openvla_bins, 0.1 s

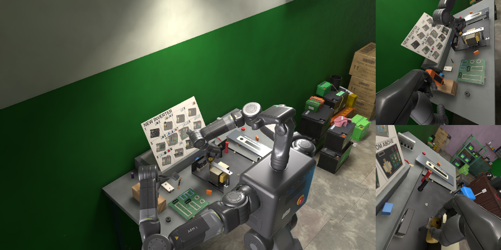R 126 189 1919, 0 82 58, 83 -32 45, 10, tips 17 29 124, 16 64 126, 7 45 62, -10 42 56, -22 42 51. L -130 287 1513, 0 82 57, -3 57 -82, 20, tips 17 -22 107, 17 -72 108, 6 -43 74, -10 -40 66, -21 -39 59. Base. Camera 1375, -1 -82 -57

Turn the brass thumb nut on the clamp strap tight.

128 129 127 128 138 135 0 128 128 128 128 128 128 128 128 128 128 128 128 128 128 128 128 128 128 128 128 128 56 128 128 128 128 128 128 128 128 128 128 128 128 128 128 128 128 128 128
